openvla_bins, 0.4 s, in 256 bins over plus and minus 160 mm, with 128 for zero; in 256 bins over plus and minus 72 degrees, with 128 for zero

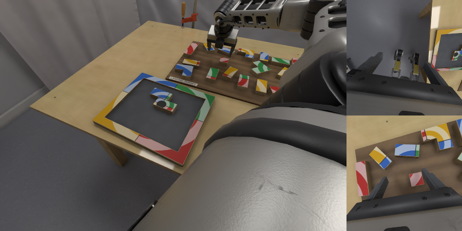R 220 -308 706, 21 16 96, 91 32 -25, 91. L -327 7 149, 0 62 78, 70 -56 45, 110. Base. Head -46 52. Camera 1190, 0 -62 -78

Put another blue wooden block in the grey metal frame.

163 99 159 140 151 144 212 128 128 128 128 128 128 255 128 128 128 128 128
